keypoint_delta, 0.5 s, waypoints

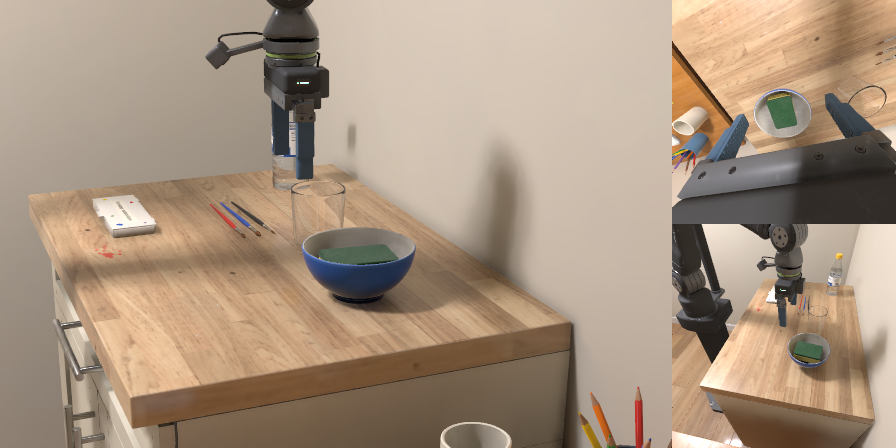R -53 371 1381, 0 100 0, -28 0 96, 110. Camera 559, 0 32 95, 100 -1 0

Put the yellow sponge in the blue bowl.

done
